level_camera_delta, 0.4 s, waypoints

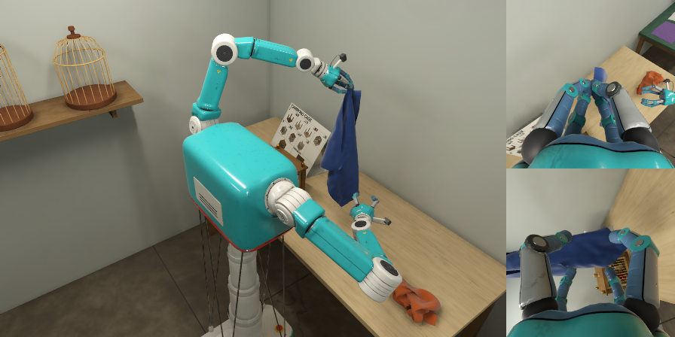R 418 1022 1152, 27 20 94, -73 68 7, 70, tips 0 -42 123, 41 0 123, 0 42 123, -42 0 123. L 356 622 1365, 85 53 2, 29 -43 -85, 0, tips 0 6 124, 5 0 124, 0 -5 127, -8 0 125. Base. Camera 1353, -1 59 81, 100 2 0

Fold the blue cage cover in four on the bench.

R500500500500500500501t500500500i501500500m500501500r500500500 L500500500t500476483i468500472m500539470r535500472 B500500500
